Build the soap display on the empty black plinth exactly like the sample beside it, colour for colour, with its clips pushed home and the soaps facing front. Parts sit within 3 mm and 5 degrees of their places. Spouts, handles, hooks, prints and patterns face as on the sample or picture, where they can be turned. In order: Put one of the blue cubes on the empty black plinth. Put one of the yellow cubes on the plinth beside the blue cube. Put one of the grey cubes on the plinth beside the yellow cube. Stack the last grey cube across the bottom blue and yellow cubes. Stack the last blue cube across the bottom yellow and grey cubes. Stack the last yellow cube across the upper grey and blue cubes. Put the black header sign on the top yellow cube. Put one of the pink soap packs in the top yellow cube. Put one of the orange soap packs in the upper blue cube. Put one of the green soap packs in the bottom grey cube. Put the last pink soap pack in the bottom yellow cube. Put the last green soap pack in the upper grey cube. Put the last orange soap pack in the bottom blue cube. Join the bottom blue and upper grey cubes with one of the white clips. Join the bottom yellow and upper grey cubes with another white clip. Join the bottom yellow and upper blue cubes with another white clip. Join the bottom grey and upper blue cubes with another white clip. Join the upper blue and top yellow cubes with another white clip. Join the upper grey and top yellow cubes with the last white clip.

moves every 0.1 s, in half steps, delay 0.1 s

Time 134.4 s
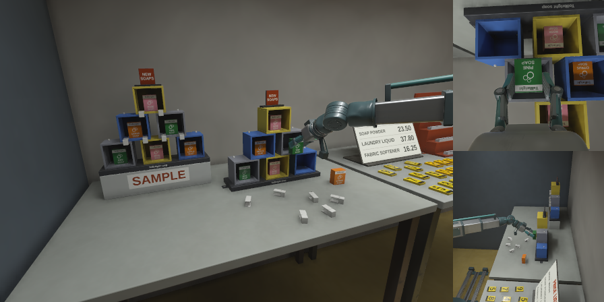C516 R571556463476558578404500471050e603519402

R478500573
R481500566
R486502548502500501500
R491506529
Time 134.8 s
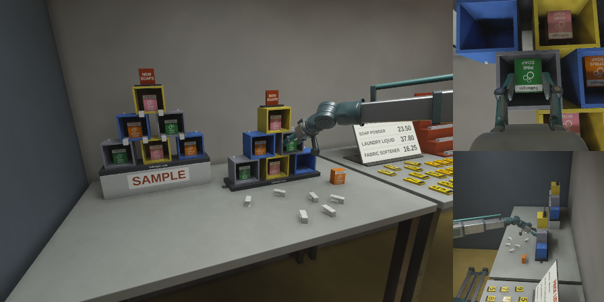C516 R567556475475557578405499470050e600520413

R497508514
R498508506
R499504502
hold
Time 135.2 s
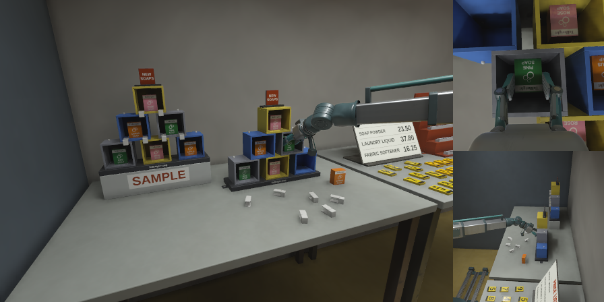C516 R567557477475557579405500470050e599521416

hold
R500502500500500500510
R500502500500500500505
hold
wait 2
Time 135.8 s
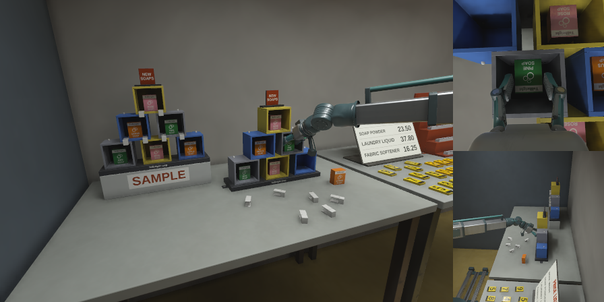C516 R566557477475557579404500470060e599521416

hold
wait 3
R507498477
R516498453
R532500422
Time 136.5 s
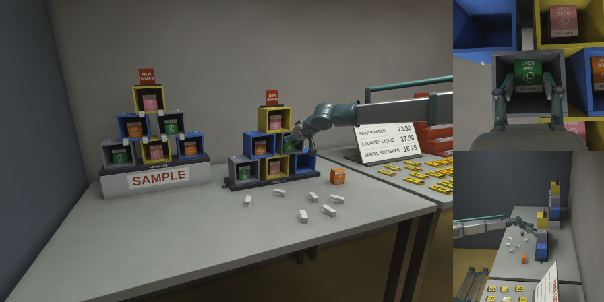C516 R567557477475557579404500470055e599521415

R548506409
R569522415498504499500
R589538431498506499500
R604548452498508499500
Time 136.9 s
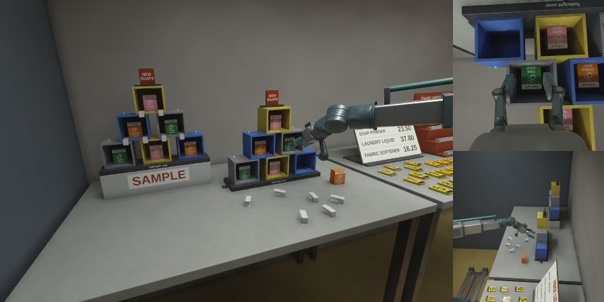C516 R573558463476557579404500471055e606522402

R614554466500510500500
R616554476500512500500
R619554481500512500511
R618550483500512500500
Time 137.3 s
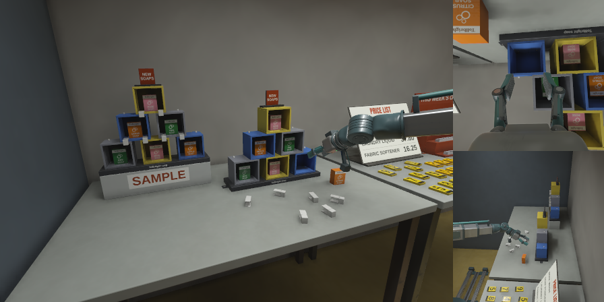C516 R591566456480557580403500476055e621529394

R616548482498510499500
R593546482
R565544486
R535532492
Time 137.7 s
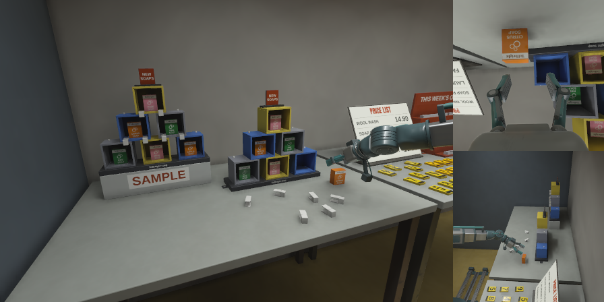C516 R610574453484557581402500481066e636535390

R514518497
hold
hold
hold
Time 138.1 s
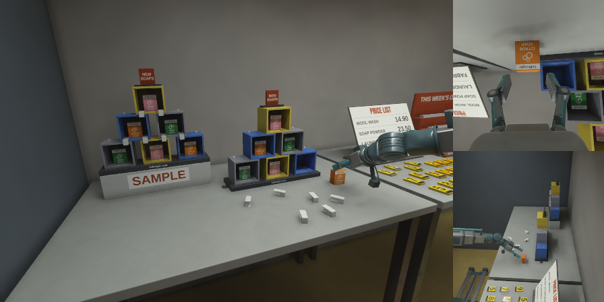C516 R614579452485557581402500482066e639538389

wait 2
R499520508
R499540515
R497556520
R495556519
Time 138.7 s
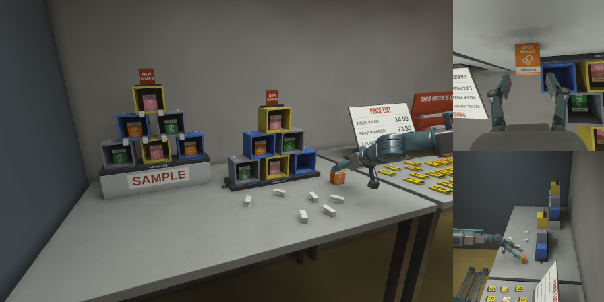C516 R614581453485557580402500482066e639540390

R498542512
R500522506
hold
R500502500500500500481
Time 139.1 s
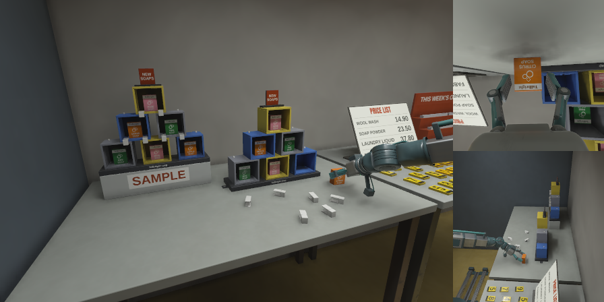C516 R614589455485557581402500482066e638547393

R500500500
hold
hold
hold
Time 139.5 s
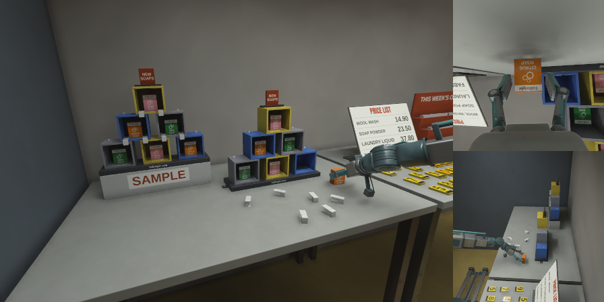C516 R614589455485557581402500482060e638547393

hold
hold
R500500500500500500496
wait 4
R495476502
R483456506
R450456517500496500500
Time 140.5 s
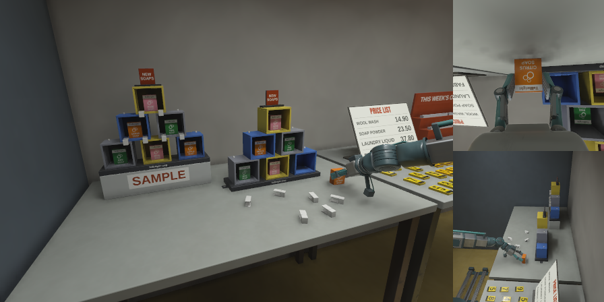C516 R614588456485557581402500482050e638546393

R414470529500492500500
R388480536500484500500
R378482539500480500500
R401486541502482501500
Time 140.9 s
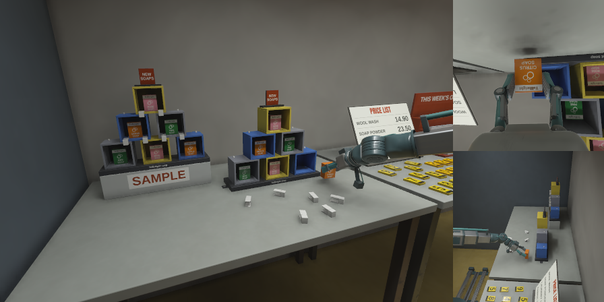C516 R602582459482558580402500478050e629541397

R430494544
R461498534
hold
R495500507500500500500
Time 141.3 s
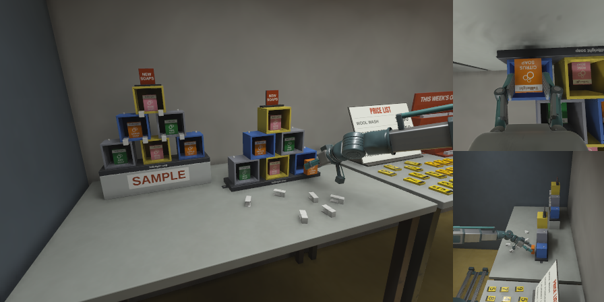C516 R589581466476557578404500471050e619541405

hold
R500500500
hold
R496500509
R490500531
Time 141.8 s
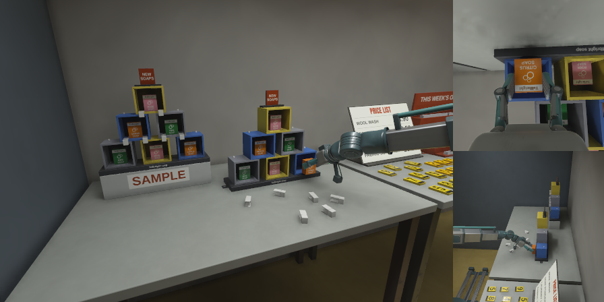C516 R588581467476557578404500471050e619541406

R484500554
R479500571
R480502569
R483502556
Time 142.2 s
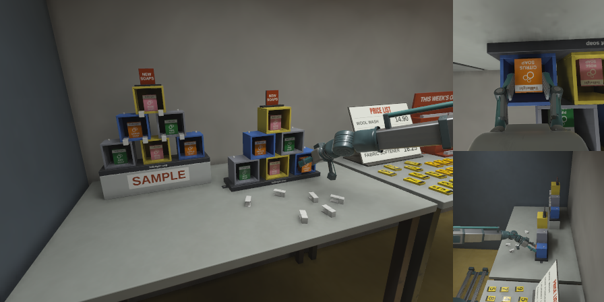C516 R586581476476558578404500471050e616541413

R488504538
R494506521
R498506510
hold
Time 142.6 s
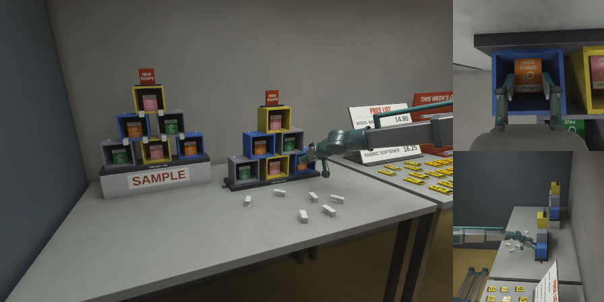C516 R584582482476557578404500471050e614542420

R499502502
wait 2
R500502500500500500510
R500502500500500500505
hold
